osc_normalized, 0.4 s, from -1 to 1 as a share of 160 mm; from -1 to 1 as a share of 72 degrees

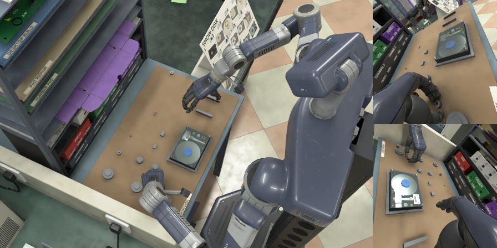R 398 -152 985, 0 0 -100, 64 76 0, 96, tips 15 -18 120, 21 110 122, 4 112 122, -12 113 119, -27 106 101. L 412 192 903, -1 0 -100, -50 87 0, 24, tips 15 -28 125, 24 -66 126, 6 -66 125, -10 -40 66, -21 -39 60. Base. Camera 129 654 2359, 18 -45 -88, -91 -42 3

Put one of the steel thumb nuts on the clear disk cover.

[0.000, 0.000, 0.000, 0.000, 0.000, 0.000, -1.00, 0.000, 0.000, 0.000, 0.000, 0.000, 0.000, 0.000, 0.000, 0.000, 0.000, 0.000, 0.000, 0.000, 0.000, 0.000, 0.000, 0.000, 0.000, 0.000, 0.000, 0.000, 0.89, 0.000, -0.041, 0.001, 0.000, 0.050, 0.001, 0.000, 0.045, 0.001, 0.000, 0.000, 0.000, 0.000, 0.000, 0.000, 0.000, 0.000, 0.000]
